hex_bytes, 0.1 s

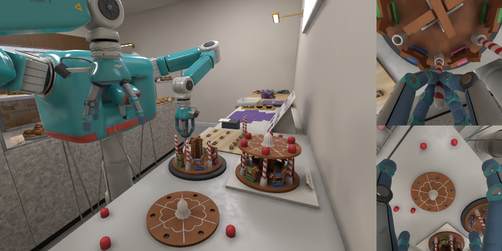R -168 88 412, 0 100 -1, 46 1 89, 126, tips 0 -73 123, 72 0 123, 0 72 123, -72 0 123. L -24 259 780, 0 100 0, -20 0 -98, 4, tips 0 9 123, 9 0 123, 0 -9 123, -9 0 123. Base. Camera 1224, -1 27 96, 100 5 0

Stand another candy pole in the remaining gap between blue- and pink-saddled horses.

80080080080080080000080080080080080080080080080080080080080180080D800800800FFF800800800800800800800800800800800800800800800
